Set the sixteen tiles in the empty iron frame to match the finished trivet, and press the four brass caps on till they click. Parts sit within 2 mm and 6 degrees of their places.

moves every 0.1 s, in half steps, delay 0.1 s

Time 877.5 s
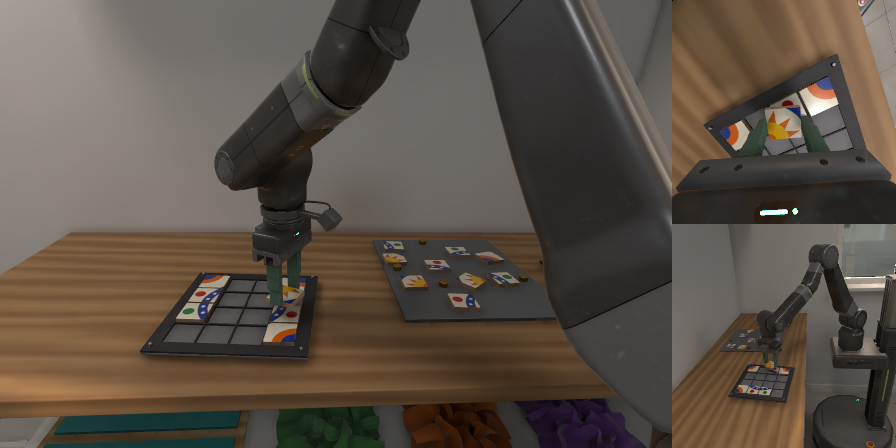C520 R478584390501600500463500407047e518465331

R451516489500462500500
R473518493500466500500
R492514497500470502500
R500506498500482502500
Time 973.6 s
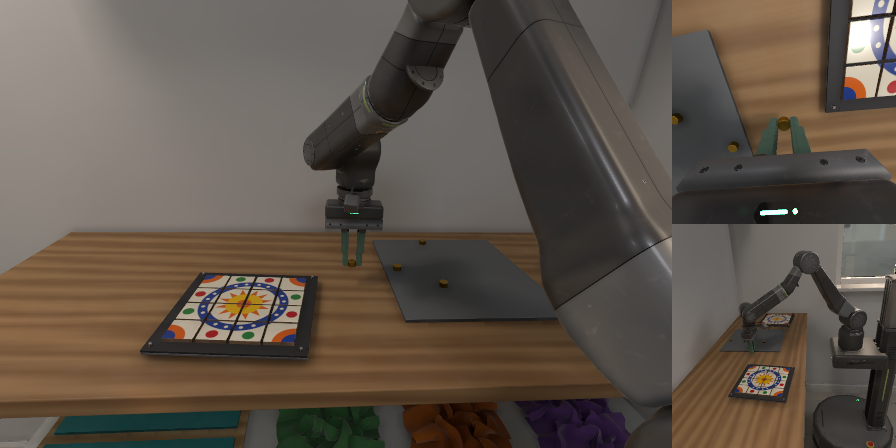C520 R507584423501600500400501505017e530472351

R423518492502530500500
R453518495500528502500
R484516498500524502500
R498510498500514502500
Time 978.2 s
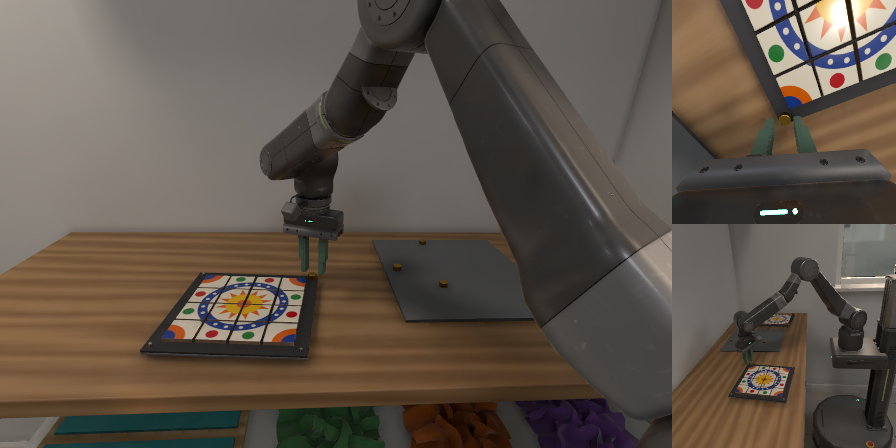C520 R491587423500600500405500533027e521478352

R583480527500496500500
R598488530500496500500
R602496531500496500500
R602498531500496500500
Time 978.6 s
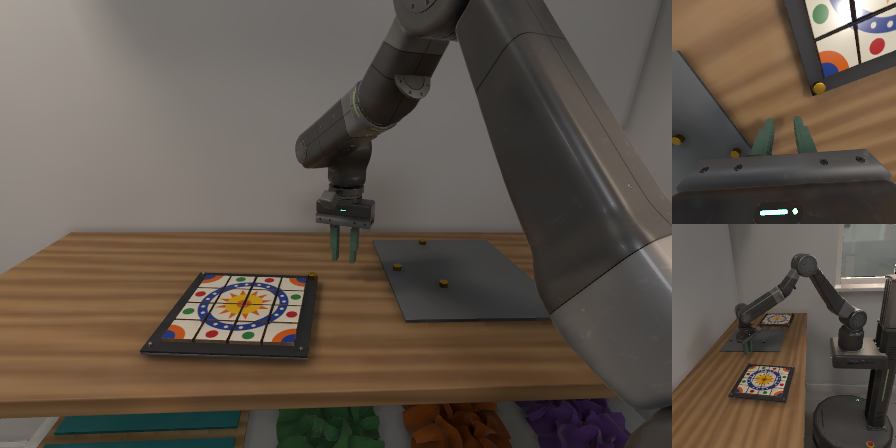C520 R509584428500600500404500530027e529474353

R602500531500496500500
R600502531500496500500
R587512527500496500500
R571520520502496500500
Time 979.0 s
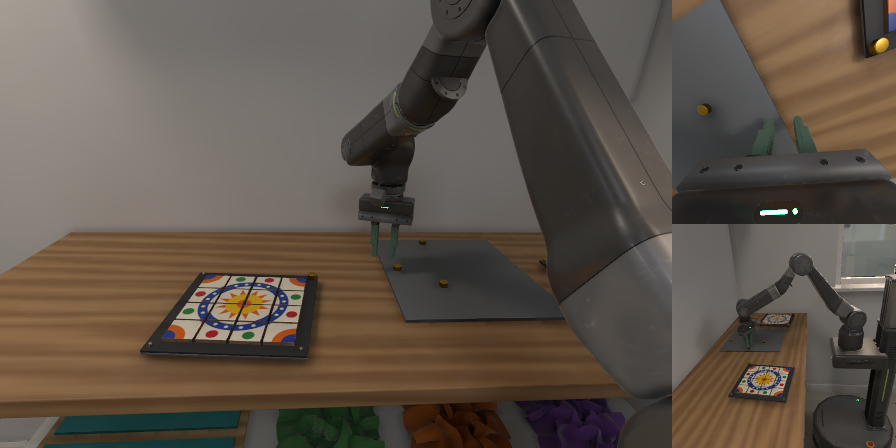C520 R530585435500600500404500527027e539474358

R541522512502496498500
R517518504
R502510500500498500500
R502502498
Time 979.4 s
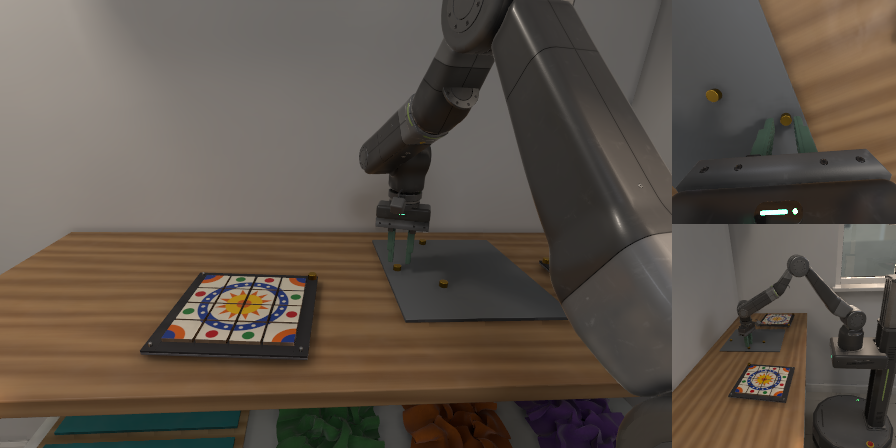C520 R537589438500600500403500524027e543477362

hold
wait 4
R498500498
hold
hold
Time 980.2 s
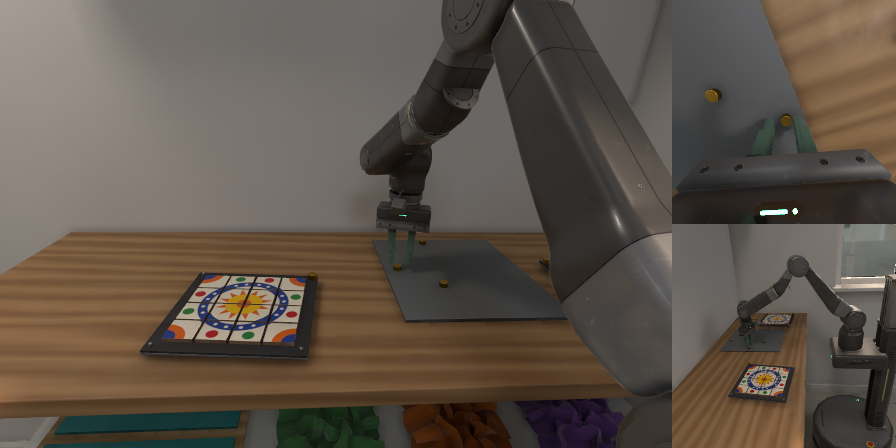C520 R537589438500600500403500524027e543477362

hold
R500512500
R498524502500500500482
R498520502
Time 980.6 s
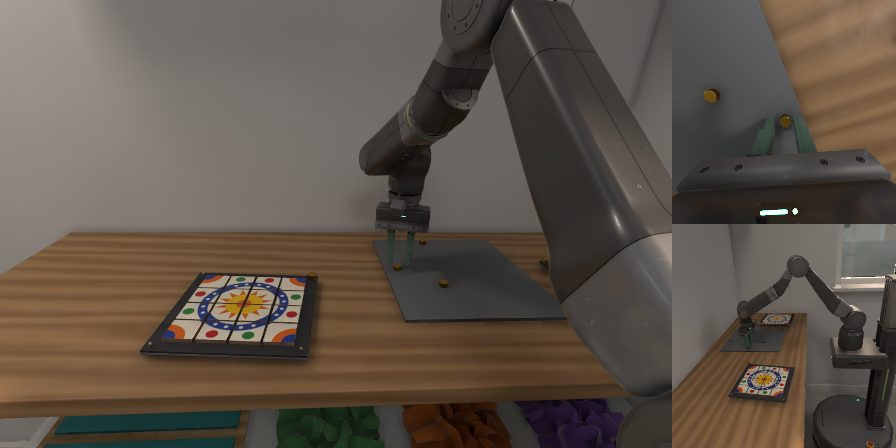C520 R537590438500600500403500524027e543478363

R500506500
hold
hold
hold
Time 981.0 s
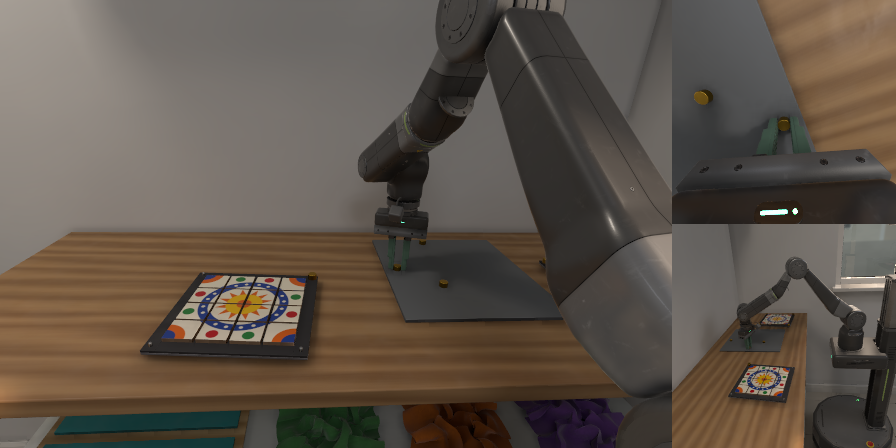C520 R537593438500600500403500524017e543479364

R500482498
R496466498500498500500
R475456495500488500500
R449460489500480500500
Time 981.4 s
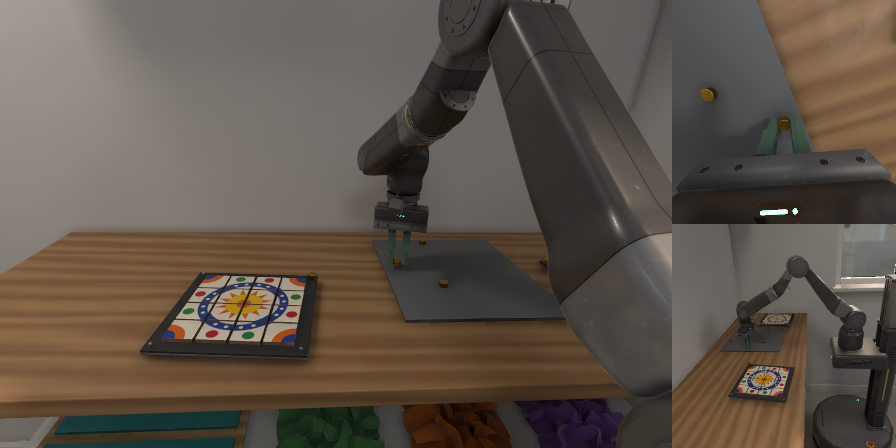C520 R536589438500600500403500523017e543478363

R420472487500476500500
R404484484500476500500
R398494483500476500500
R398498483500476500500
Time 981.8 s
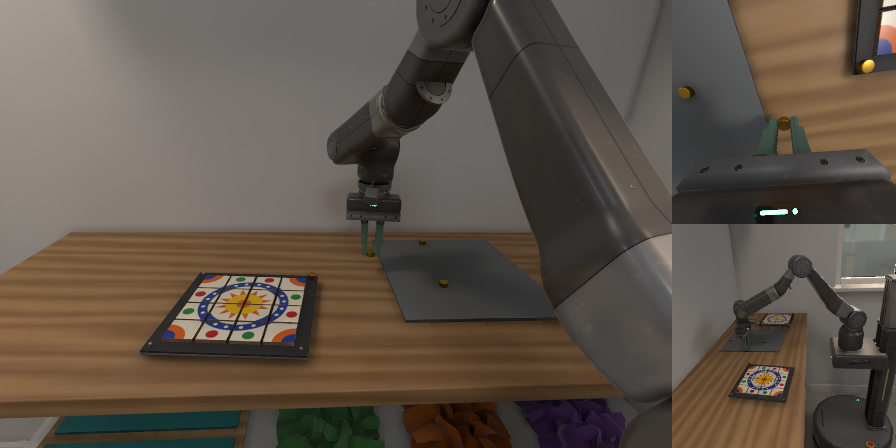C520 R518584436501600500400501505017e536476359

R400498483500476500500
R400500483500476502500
R398498483500476502500
R398498483500476500500
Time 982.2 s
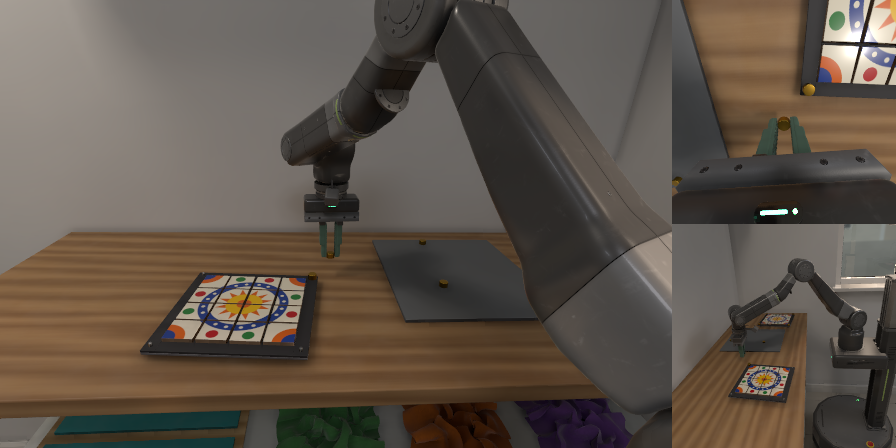C520 R496584433500600500401500487017e525479357

R397498481500476500500
R399498481500476502500
R400498483500476502500
R400498483500474502500
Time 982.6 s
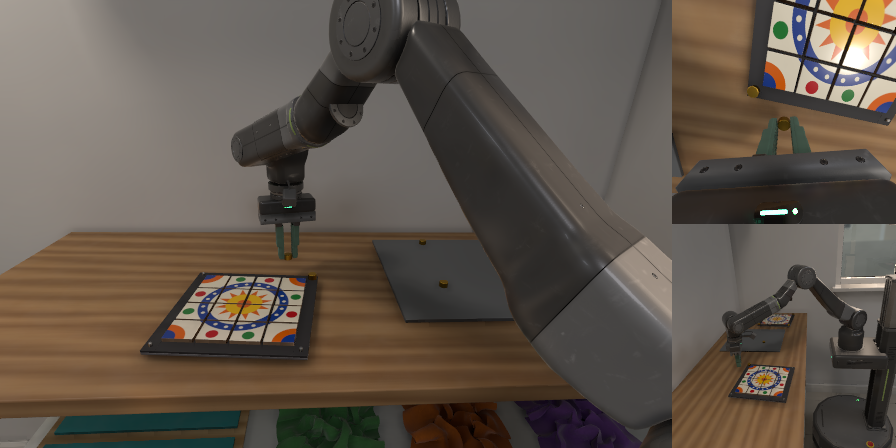C520 R474584429501600500405501470017e514485355

R398500483500476500500
R398498483500476500500
R400500483500476502500
R402502485500476502500
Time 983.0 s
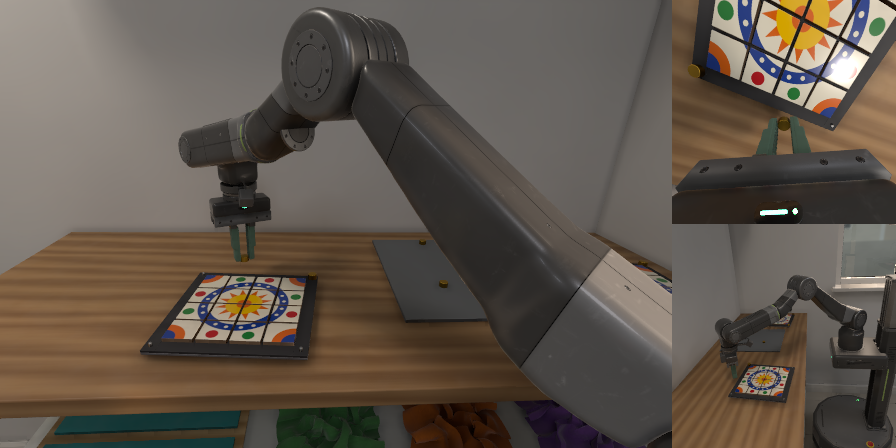C520 R451584426501600500412501453017e502494353

R414510485500476502500
R430518487500476500500
R459520492500478500500
R483518496500480502500
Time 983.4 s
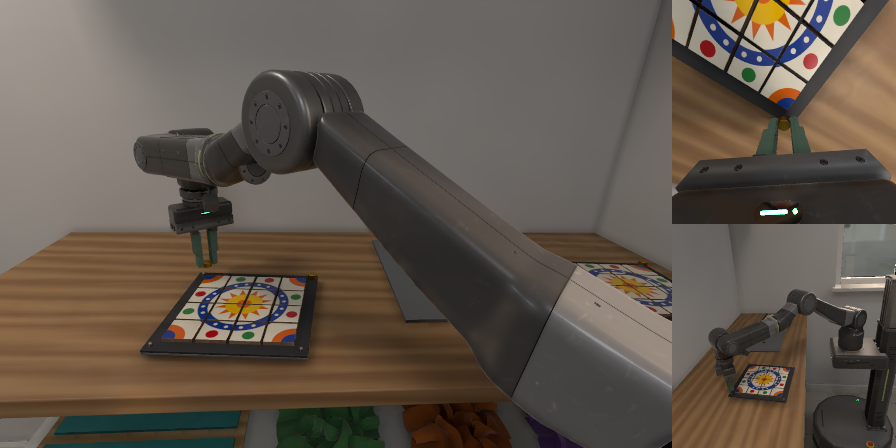C520 R434587423501600500422501438017e492508353

R500508498500488502500
hold
hold
hold
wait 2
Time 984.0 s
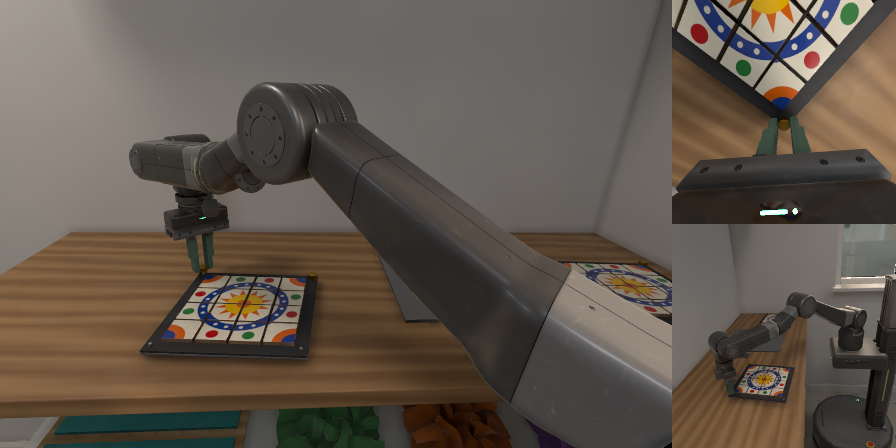C520 R433589423500600500427500432017e490511353

R504496498
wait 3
R502500498
R502504498
R502506498
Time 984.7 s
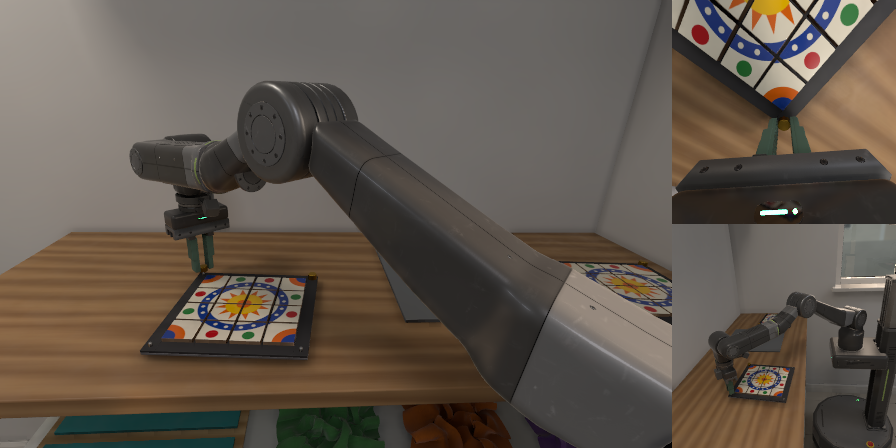C520 R433589423500600500426500432017e490510353

R502508498
hold
hold
hold
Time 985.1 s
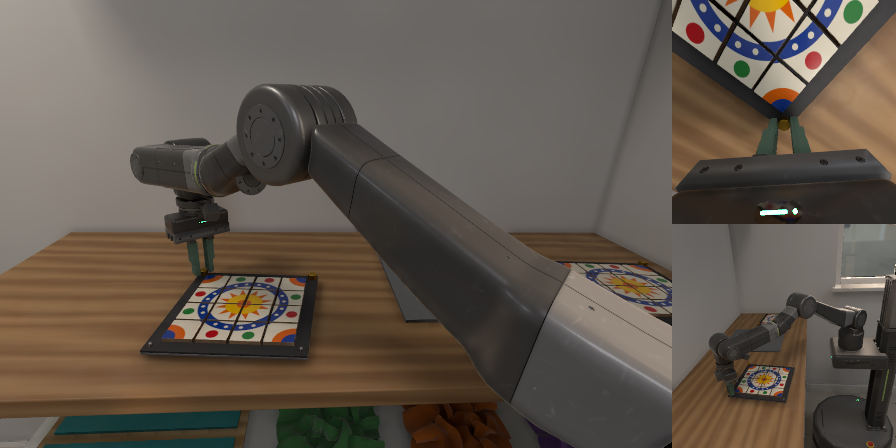C520 R433591423500600500426500432017e490511353

R502504500
R502510500
R502512498
R502516498
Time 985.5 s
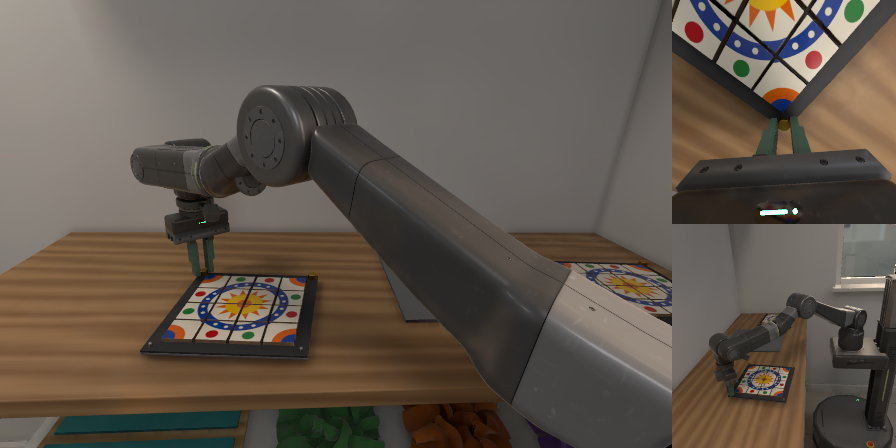C520 R433591423500600500426500432017e490511353

hold
hold
R502504500
R502494500
hold
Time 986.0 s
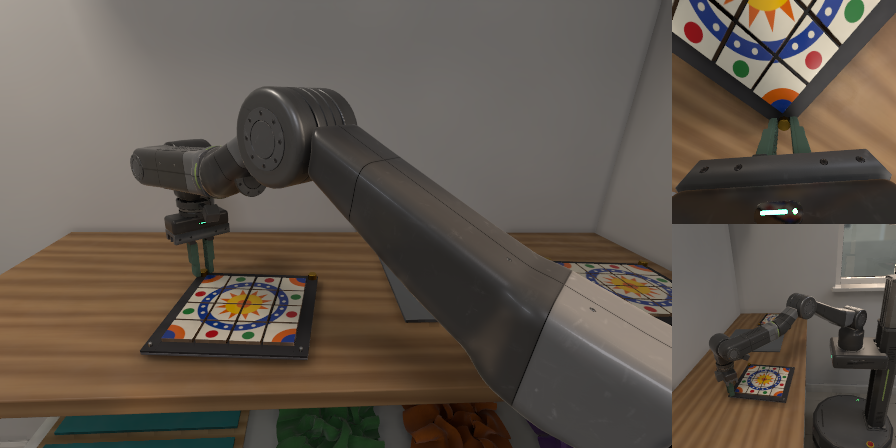C520 R433591423500600500426500432017e490512353

R502492498
hold
hold
R502494500502500500510
R502496500
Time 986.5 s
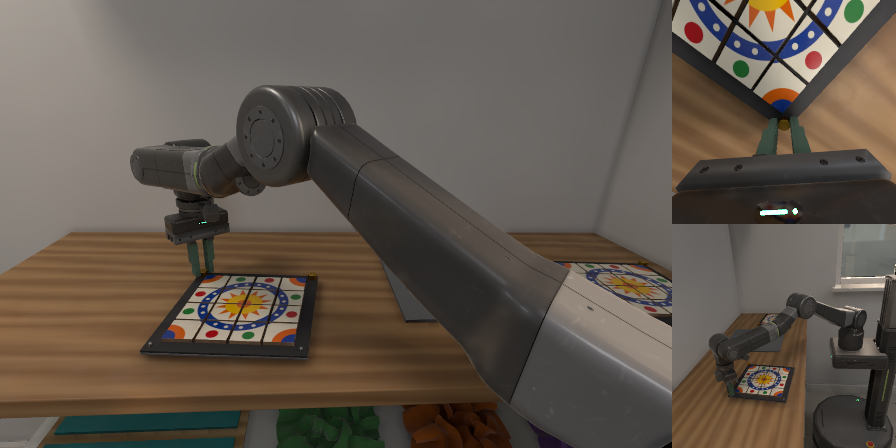C520 R433591423500600500426500432017e490511353

R502498500
hold
hold
hold
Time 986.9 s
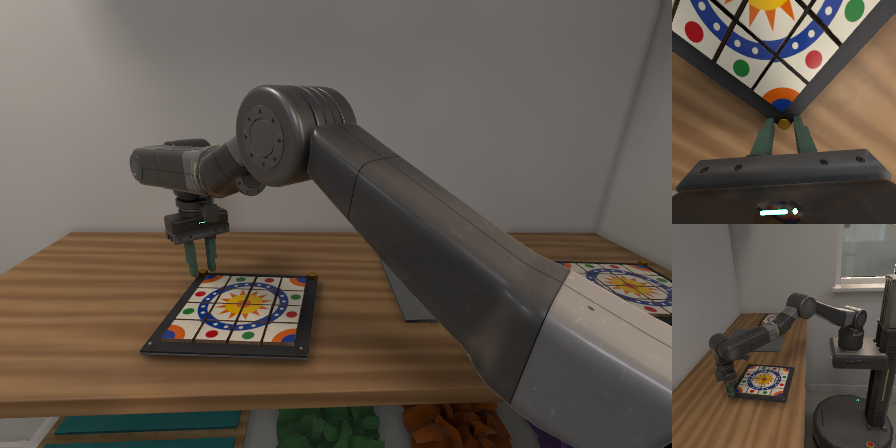C520 R433591423501600500426501432027e490511353

hold
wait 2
R504482498
R508468499500498502500
R533462510500490502500
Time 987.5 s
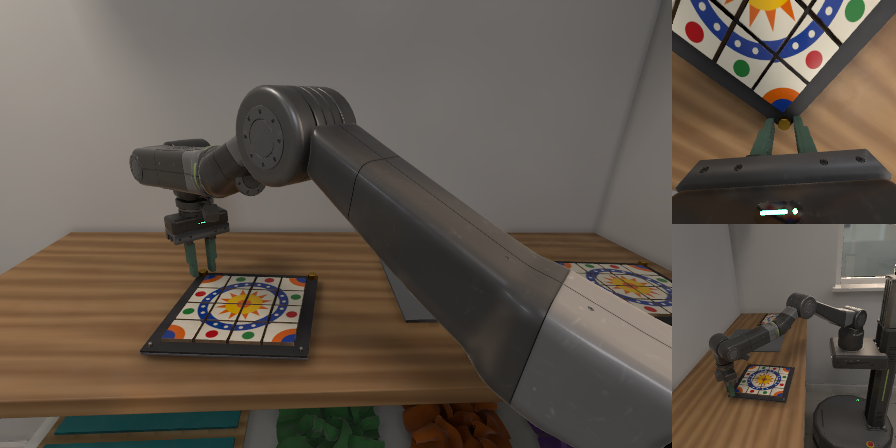C520 R433590423501600500426501432027e490511353

R561468524500484500500
R586478535500482500500
R599488540500480500500
R605494543500480500500
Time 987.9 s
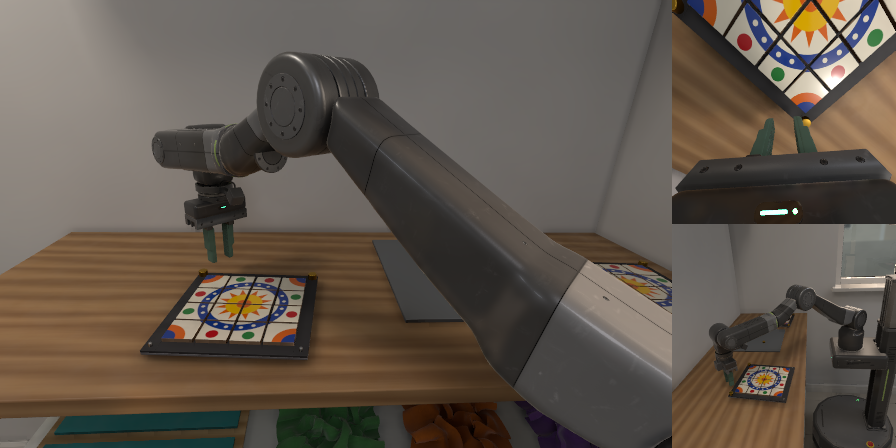C520 R444584428500600501433500425027e497502354

R605498541500482500500
R605498541500482500500
R605496543500480500500
R605498543500480498500
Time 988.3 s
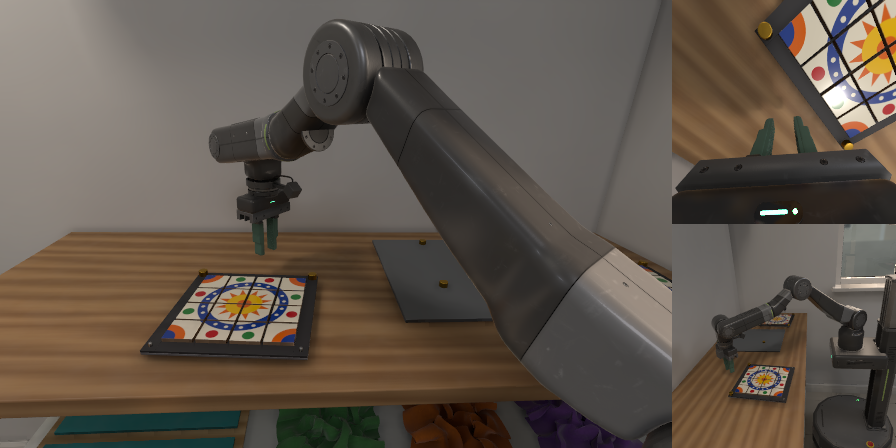C520 R467584437500600500445500417027e508495359

R605498543500480498500
R605498541500482500500
R605496541500482500500
R605498541500480500500
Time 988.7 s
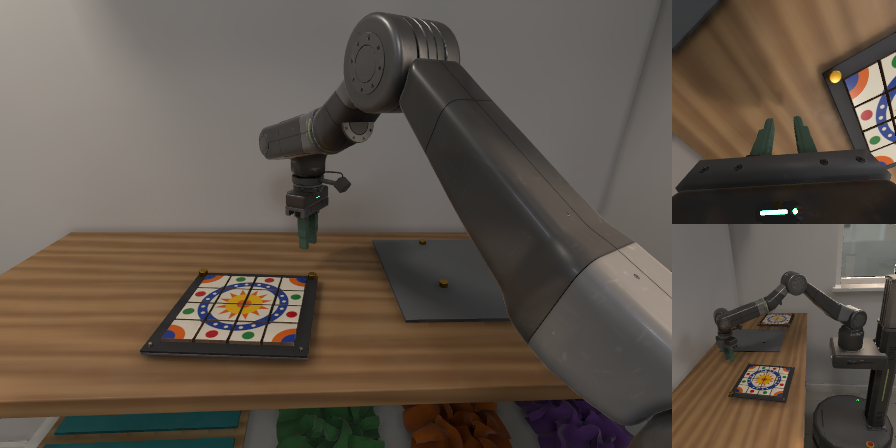C520 R489584447500600500458500409027e519492365

R605498543500480500500
R605498543500482500500
R605498541500482500500
R605498541502482500500
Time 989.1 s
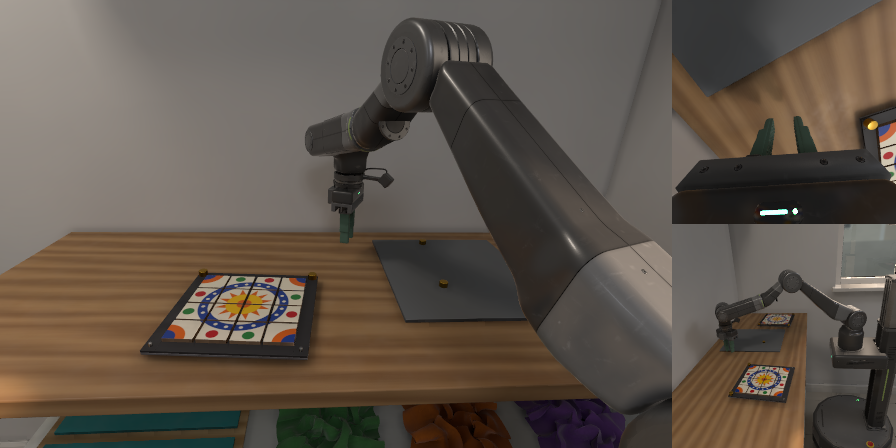C520 R511584456500600500471500404027e530493371

R605498543502480498500
R605500543500480498500
R605500543500482500500
R605500543500482500500
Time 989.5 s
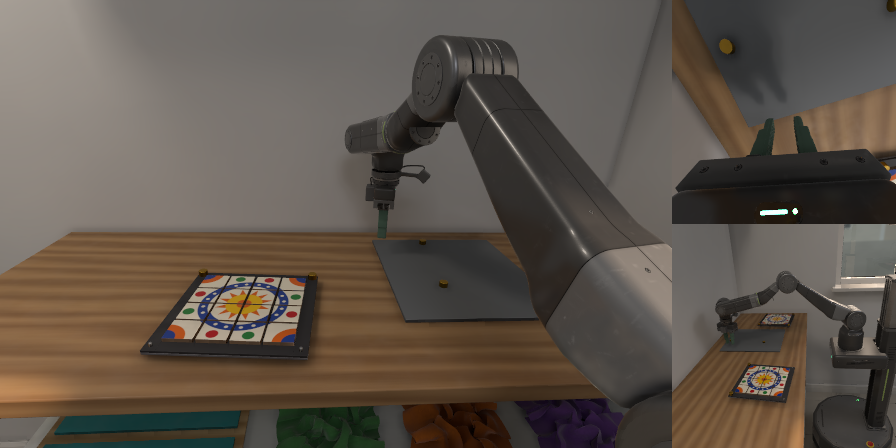C520 R533584465500600500485500401027e541497377

R601502539500480500500
R588512535500480500500
R571520528502482500500
R544524517502482500500
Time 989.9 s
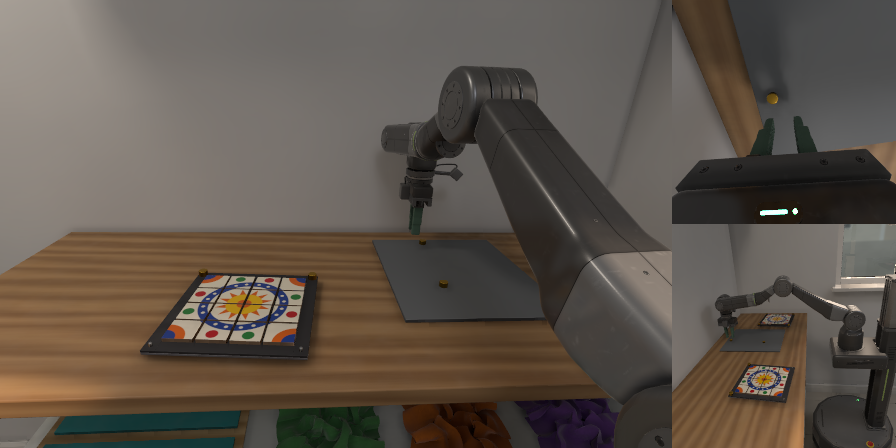C520 R555585474500600499500499400027e552505384

R519520506502484500500
R502510500
hold
hold
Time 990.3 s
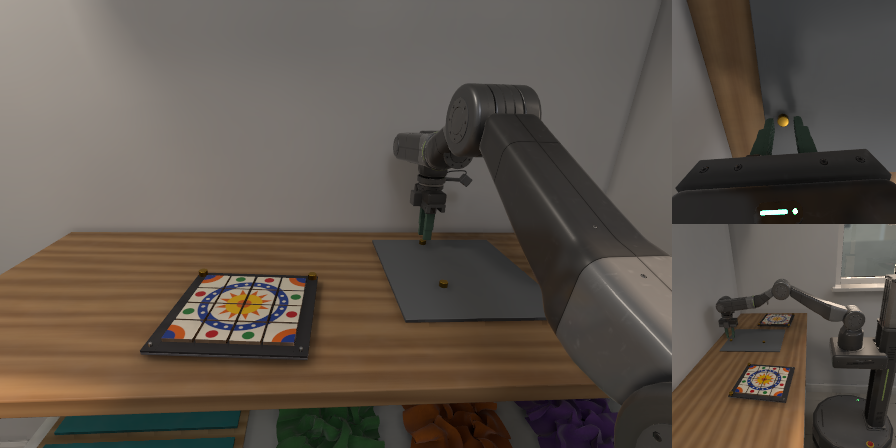C520 R561589477500600500510500401027e555509386

hold
hold
hold
R498498498
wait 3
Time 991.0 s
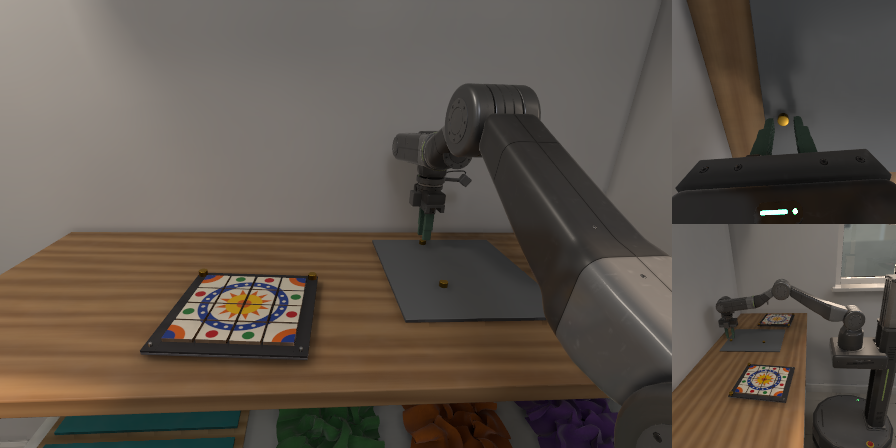C520 R560589477500600500510500400027e554509386

R498514498
R498526500500500500482
R498522500
hold
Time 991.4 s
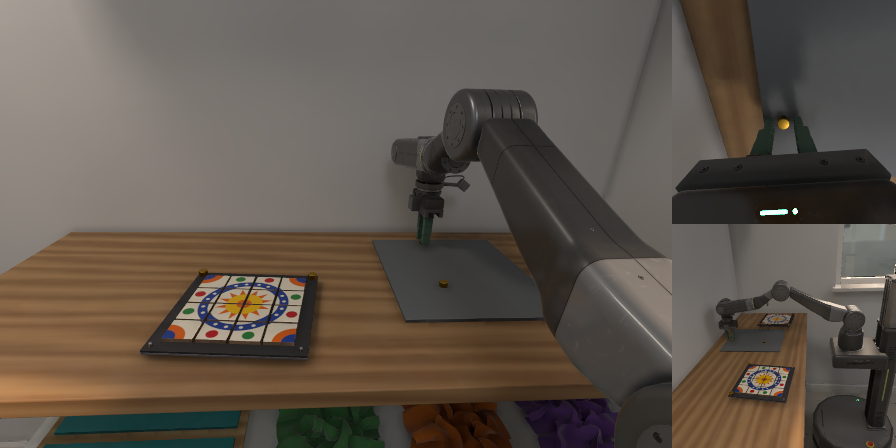C520 R560593477500600500510500400027e554510387

hold
hold
hold
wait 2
R500482498500498500500
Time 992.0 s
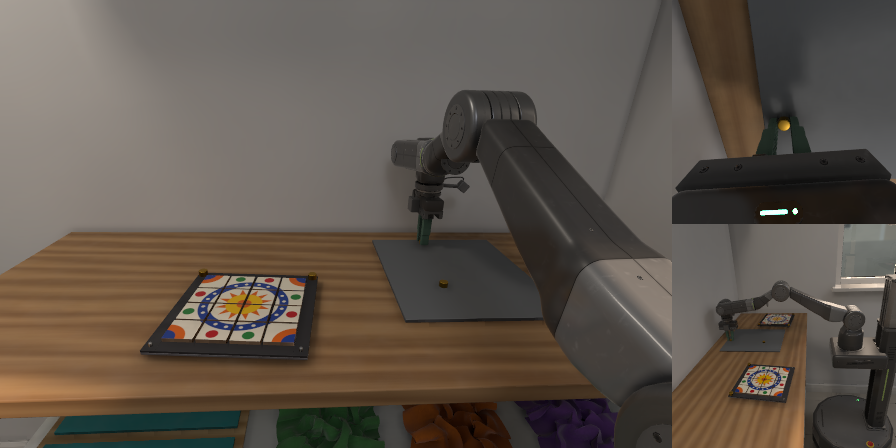C520 R560593477500600500510500400017e554511387

R497466492500496500500
R485456473500484500500
R470458449500470500500
R456470428500464500500
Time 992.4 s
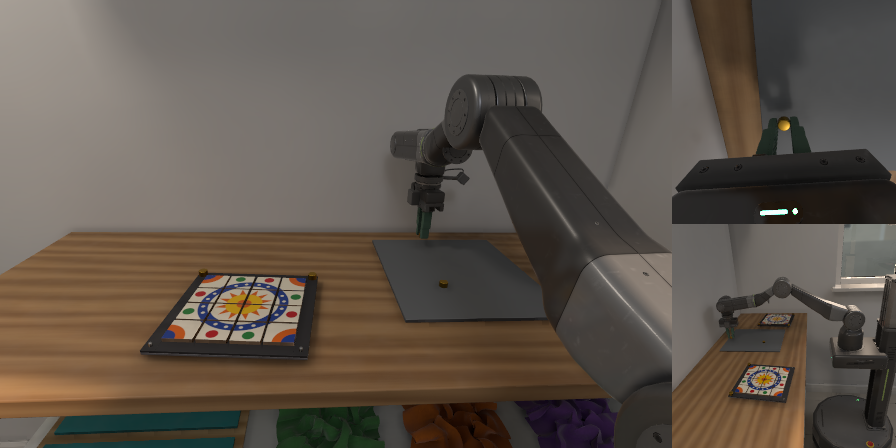C520 R558587474500600500518500402017e554506385

R448484413500464500500
R442494408498464500500
R441496406498464500500
R443498406500464500500
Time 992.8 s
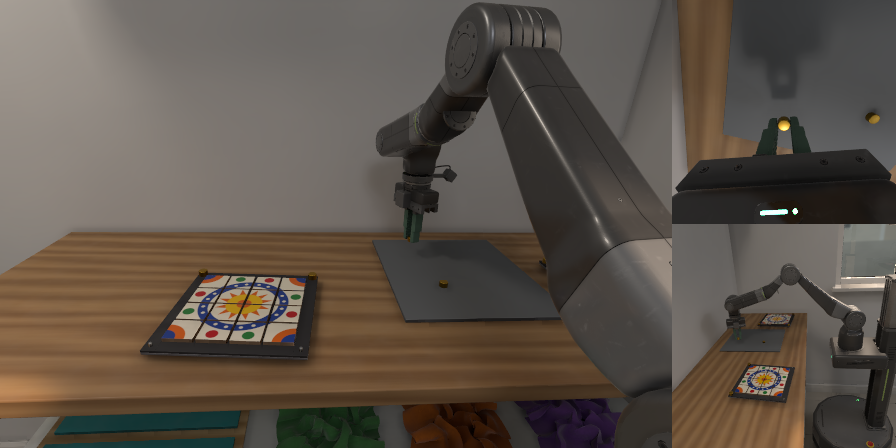C520 R546584456500600500544500410017e549488373

R443498406500464500500
R443498406500464500500
R444498408498464500500
R444498408498464500500
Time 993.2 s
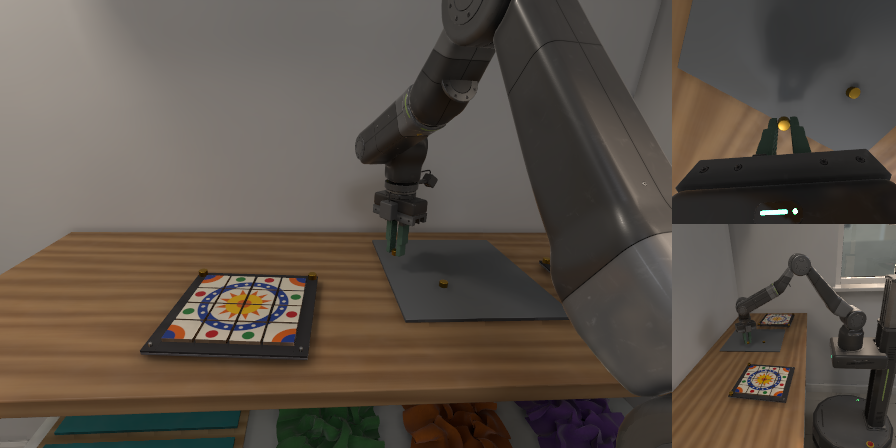C520 R534584436500600500566500425017e543475360

R443498406500466500500
R443498406500466500500
R444496408500464500500
R444498408498464500500
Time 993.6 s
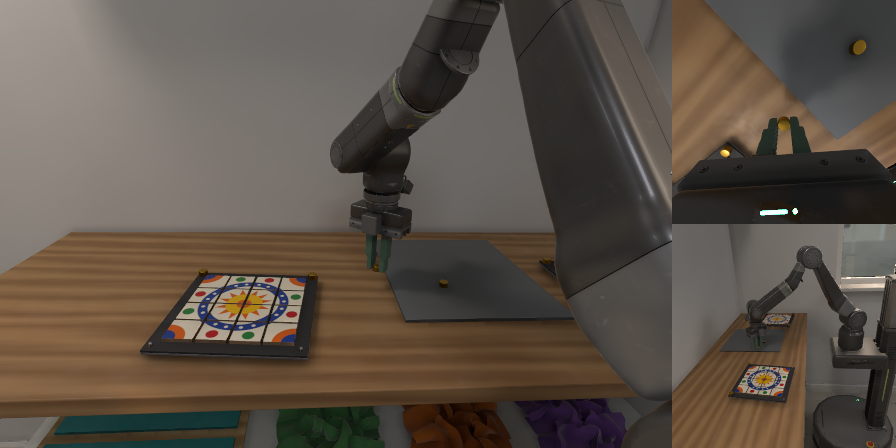C520 R521584416500600500584500445017e538467348

R443498406498464500500
R444498408498464502500
R444498408500464502500
R444498408500464500500
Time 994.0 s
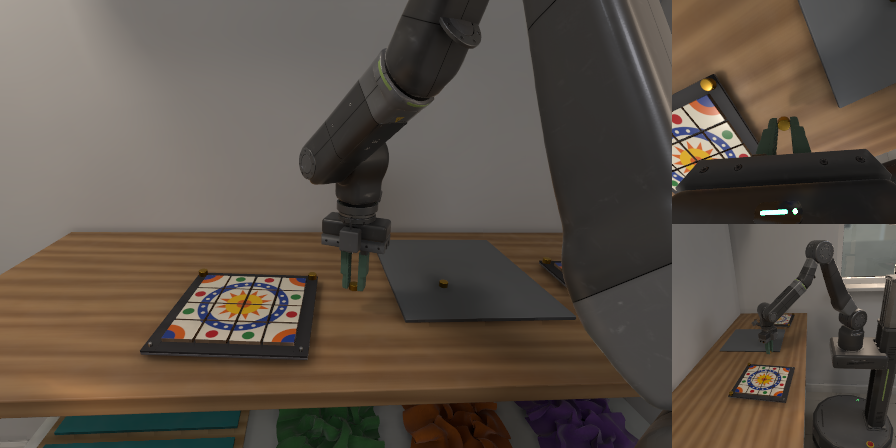C520 R509584397500600500595500469017e533461336

R443498406500464500500
R444500408498464500500
R446502409498464500500
R453510419498464502500
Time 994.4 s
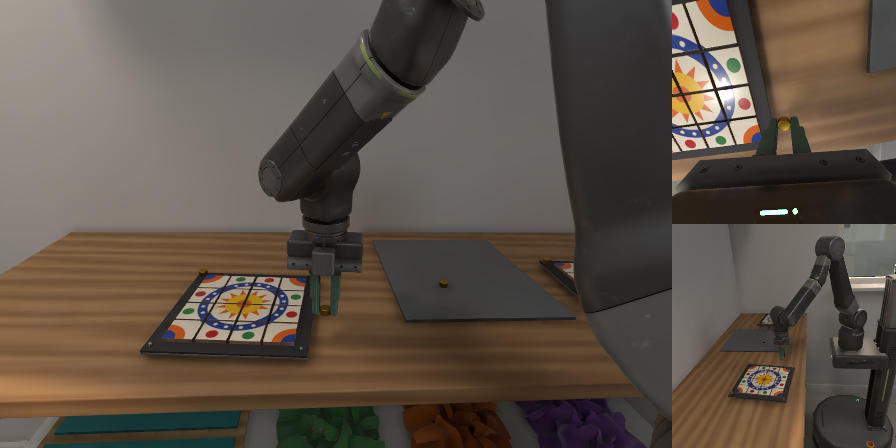C520 R496584377501600500600499496017e529458325

R463518434500466502500
R478520460500468500500
R490518483498472500500
R500510496498482500500
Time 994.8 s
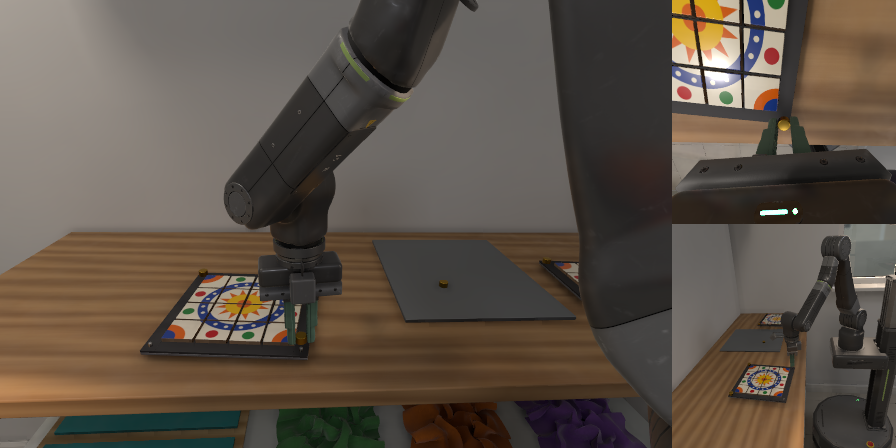C520 R489588365501600500598499521017e525457319

hold
R502498500
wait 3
R504500500
hold
